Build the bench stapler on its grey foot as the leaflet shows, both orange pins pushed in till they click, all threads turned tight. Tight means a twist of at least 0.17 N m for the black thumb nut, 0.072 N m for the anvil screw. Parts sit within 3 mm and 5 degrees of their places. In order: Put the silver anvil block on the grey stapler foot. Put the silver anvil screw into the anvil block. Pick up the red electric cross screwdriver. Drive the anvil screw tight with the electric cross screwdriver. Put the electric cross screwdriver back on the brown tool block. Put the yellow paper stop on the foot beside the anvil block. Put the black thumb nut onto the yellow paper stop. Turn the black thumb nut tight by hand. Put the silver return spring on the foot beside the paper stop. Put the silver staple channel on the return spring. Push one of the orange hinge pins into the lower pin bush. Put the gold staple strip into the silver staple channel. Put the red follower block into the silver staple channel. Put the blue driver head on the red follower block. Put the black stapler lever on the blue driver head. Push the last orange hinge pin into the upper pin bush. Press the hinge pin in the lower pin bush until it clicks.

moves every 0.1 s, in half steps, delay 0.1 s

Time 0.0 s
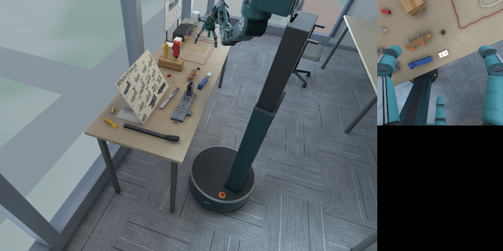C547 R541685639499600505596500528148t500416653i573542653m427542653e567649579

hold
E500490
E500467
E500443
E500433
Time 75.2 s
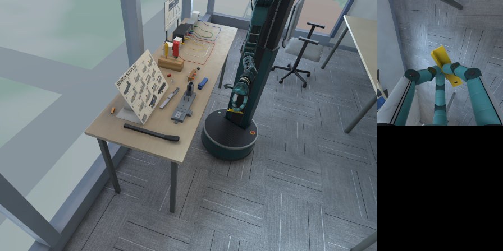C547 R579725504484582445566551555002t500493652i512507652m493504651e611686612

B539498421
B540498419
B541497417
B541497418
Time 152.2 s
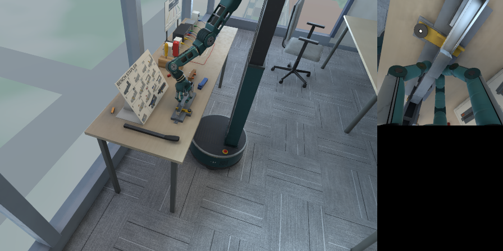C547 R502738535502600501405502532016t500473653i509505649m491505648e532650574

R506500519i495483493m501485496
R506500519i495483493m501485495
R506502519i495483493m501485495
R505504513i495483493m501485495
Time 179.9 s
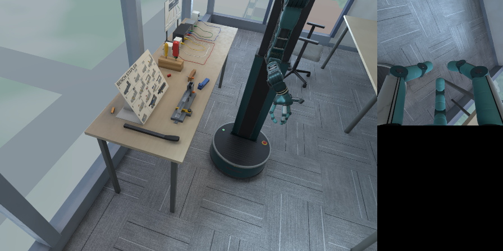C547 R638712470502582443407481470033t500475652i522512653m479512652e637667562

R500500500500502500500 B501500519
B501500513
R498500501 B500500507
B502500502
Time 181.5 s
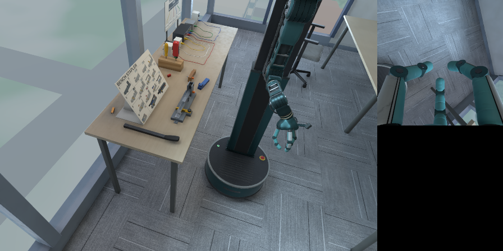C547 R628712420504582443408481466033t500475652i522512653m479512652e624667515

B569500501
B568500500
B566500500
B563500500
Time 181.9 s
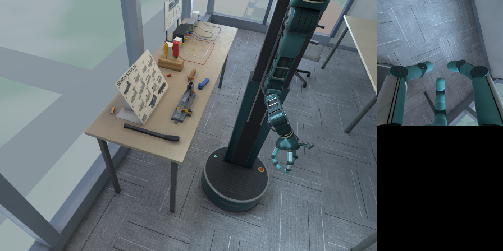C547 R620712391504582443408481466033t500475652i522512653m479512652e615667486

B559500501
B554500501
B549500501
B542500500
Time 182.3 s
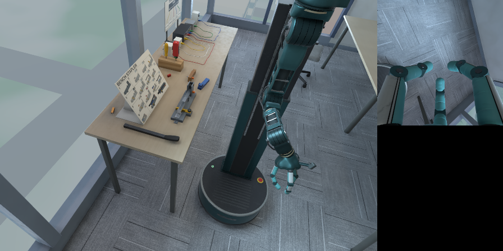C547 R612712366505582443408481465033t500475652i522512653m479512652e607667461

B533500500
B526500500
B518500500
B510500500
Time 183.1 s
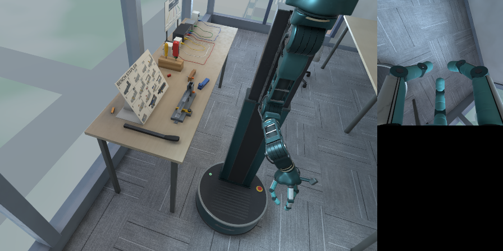C547 R607711351504582443408481466033t500475652i522512653m479512652e601667443

B529500485
B537500482
B544499478
B549499474
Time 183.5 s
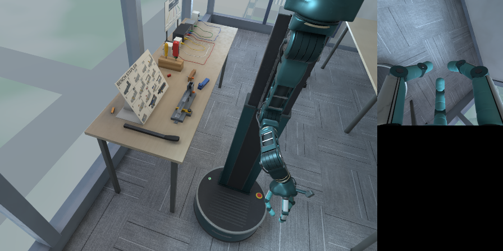C547 R597712337501582443406481470033t500475652i522512653m479512652e597667431

B553499473
R497500499 B558499471
B563498467
B566498465
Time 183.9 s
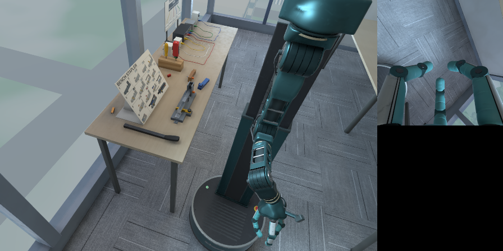C547 R579711316496582443404481479033t500475652i522512653m479512652e587667410

B568498466
B570498465
B571497463
B570497464
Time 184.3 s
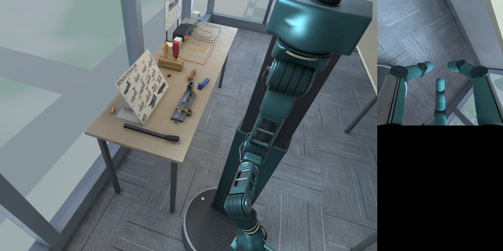C547 R553712291490582443402481489033t500475652i522512653m479512652e572667384

B569498466
B568498467
B565498467
B562498468
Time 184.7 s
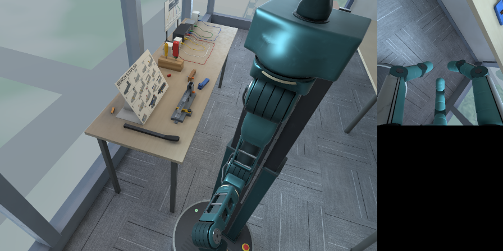C547 R524712269484582445402481500033t500475652i522512653m479512652e553667360

B558498471
B553498473
B548499476
B542499480
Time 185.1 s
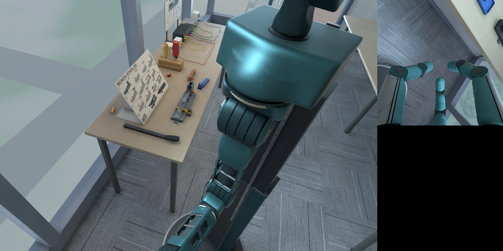C547 R499712253479582447402481509033t500475652i522512653m479512652e536667340

B536499482
B528499486
B521499491
B513500494
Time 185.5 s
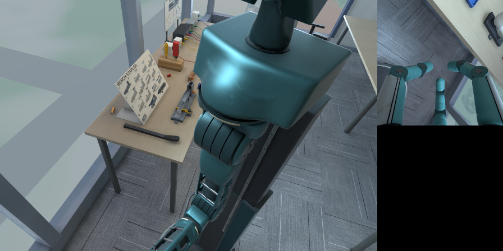C547 R484712245477582448403481514033t500475652i522512653m479512652e524667329

B506500497
hold
R504498501
hold
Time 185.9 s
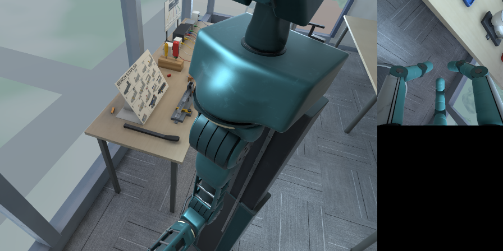C547 R482712244476582448403481514033t500475652i522512653m479512652e521667327

hold
hold
hold
B502500497
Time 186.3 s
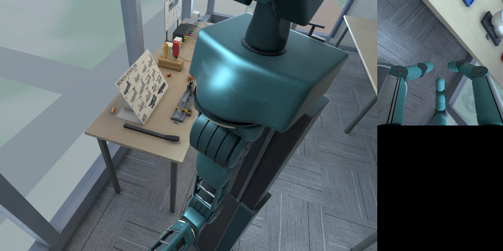C547 R482712244476582448403481515033t500475652i522512653m479512652e521667327

B505500492
B508500486
B511500481
B513500477
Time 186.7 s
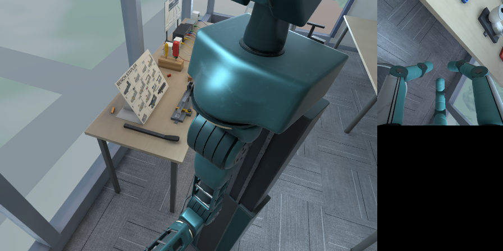C547 R477711244474582449404481518033t500475652i522512653m479512652e519667326

B516500472
B519499467
R499500502 B521499462
B524499458
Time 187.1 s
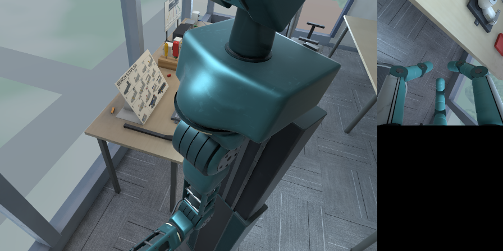C547 R463711245469582451406481527033t500475652i522512653m479512652e513667323

B526499454
B529499450
B531498446
B533498441
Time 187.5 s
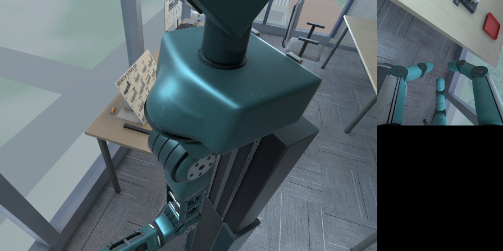C547 R441712248463582456411481540033t500475652i522512653m479512652e503667318

B535498438
B536498435
R497500501 B538497431
B540497429
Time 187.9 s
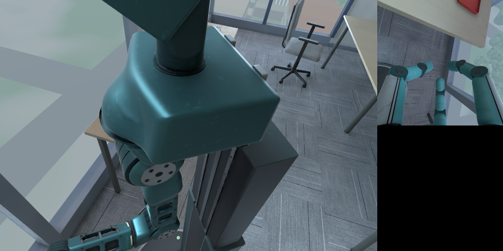C547 R413712258455582465420481557033t500475652i522512653m479512652e487667315

B542497427
B543497425
B544497422
B545496419
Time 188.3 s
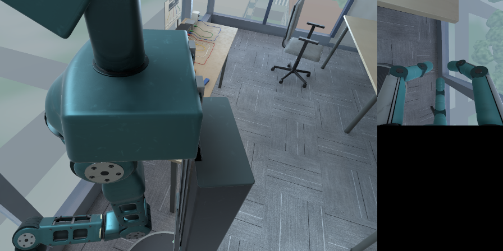C547 R383712277448582476435481574033t500475652i522512653m479512652e469667314

B546496418
B546496419
B547496417
B547496417
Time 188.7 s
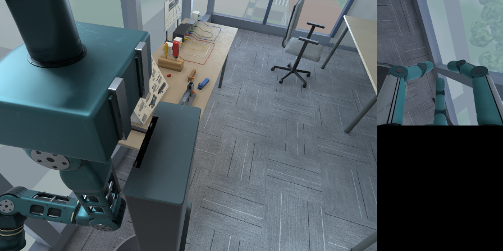C547 R356712305444582490456481588033t500475652i522512653m479512652e449667319

B548496416
B547496416
B547495415
B546495417
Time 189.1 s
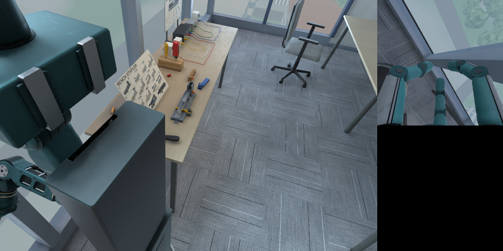C547 R336712340443582505481481596033t500475652i522512653m479512652e430667329

B546496420
B546496422
B545496422
B543496423
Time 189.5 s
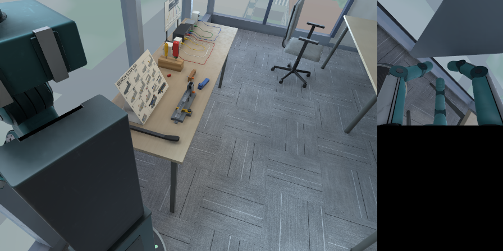C547 R327712377446582519506481598033t500475652i522512653m479512652e414667343

B542496425
B541496428
B540496432
B538497436
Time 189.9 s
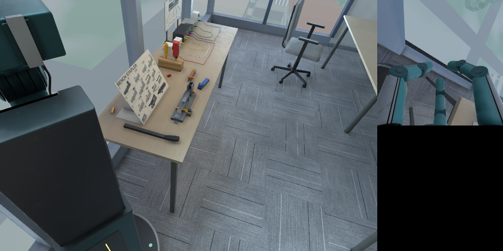C547 R327712413452582532529481594033t500475652i522512653m479512652e404667360

B536497440
B534497443
B532497447
B530498452
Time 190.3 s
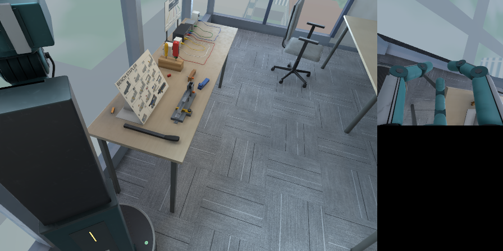C547 R334712443460582541547481586033t500475652i522512653m479512652e398667376

B528498457
B526498460
B523499464
R499500498 B521499470
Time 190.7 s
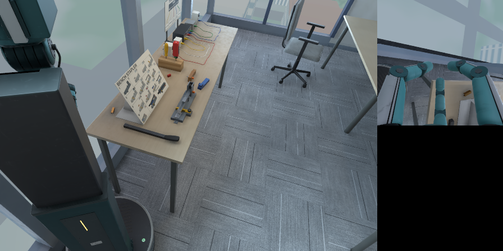C547 R343712465466582546560481578033t500475652i522512653m479512652e396667388

B518499473
B515499476
B512499480
B510499484
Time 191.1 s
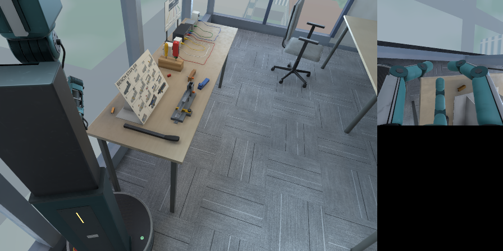C547 R349712477470582549567481572033t500475652i522512653m479512652e396667397

B508499488
B505499492
hold
hold
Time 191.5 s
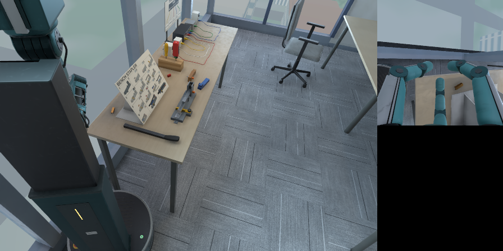C547 R352712481472582550569481570033t500475652i522512653m479512652e396667401

hold
hold
hold
hold
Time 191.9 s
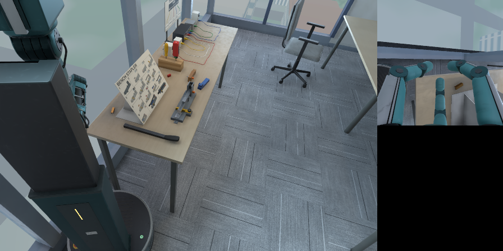C547 R352712481472582550569481570033t500475652i522512653m479512652e396667400

hold
hold
hold
B500500500
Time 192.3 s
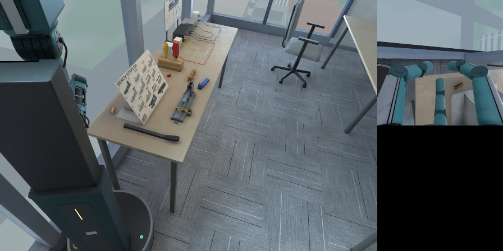C547 R352712481472582550569481570033t500475652i522512653m479512652e396667400

R500508500e500508500
R500522500e500522500
R500536500e500536500
R500546500e500542500
